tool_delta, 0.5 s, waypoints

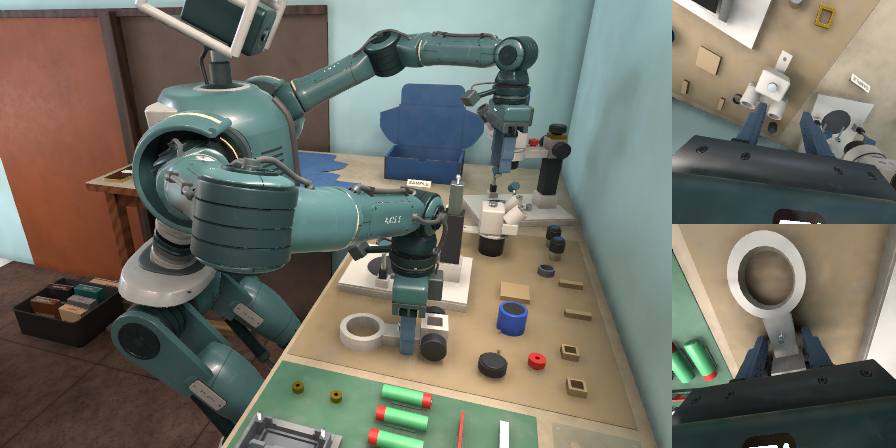R 108 458 589, 0 100 0, 20 0 98, 48. L 333 281 915, 0 100 0, 1 0 100, 48. Base. Camera 472, 0 41 91, 100 1 0

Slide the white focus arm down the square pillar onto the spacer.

R500500499500500500452 L500500500 B500500500
